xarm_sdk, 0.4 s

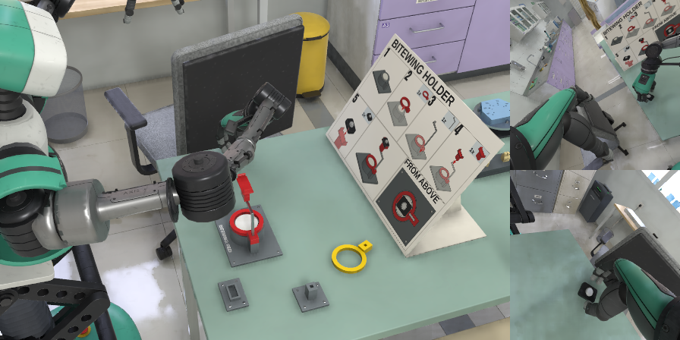R 536 20 28, 1 0 -100, -34 94 0, 42, tips 15 18 124, 24 75 125, 6 75 125, -10 40 66, -21 39 60. L 421 188 335, 0 0 -100, -100 0 0, 96, tips 15 12 123, 21 -106 124, 4 -106 125, -13 -107 122, -28 -104 102. Base. Camera 125 -1000 955, 31 68 -67, 91 -41 0
right.set_servo_cartesian([535.7, 19.6, 28.1, -179.8, 0.3, -160.1])
right.set_gripper_position(369)
right.move_thumb(14.8, 18.5, 124.0)
right.move_index(23.8, 75.2, 125.4)
right.move_middle(6.3, 75.2, 125.5)
right.move_ring(-9.8, 40.5, 66.3)
right.move_little(-21.3, 38.9, 59.7)
left.set_servo_cartesian([421.2, 187.7, 334.8, 180.0, 0.0, -90.0])
left.set_gripper_position(850)
left.move_thumb(15.0, 12.0, 123.1)
left.move_index(21.1, -105.7, 124.2)
left.move_middle(4.0, -106.2, 125.3)
left.move_ring(-12.6, -106.9, 121.5)
left.move_little(-28.1, -104.4, 102.2)
base.move(0.0, 0.0, 0.0)

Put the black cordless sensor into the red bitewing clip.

right.set_servo_cartesian([535.4, 20.1, 17.5, -179.8, 0.3, -159.6])
right.set_gripper_position(368)
right.move_thumb(14.9, 18.6, 124.0)
right.move_index(23.8, 75.3, 125.4)
right.move_middle(6.2, 74.8, 125.1)
right.move_ring(-9.8, 40.5, 66.4)
right.move_little(-20.9, 39.0, 59.0)
left.set_servo_cartesian([421.2, 187.5, 334.8, 180.0, 0.0, -90.0])
base.move(-0.1, -0.1, 0.0)
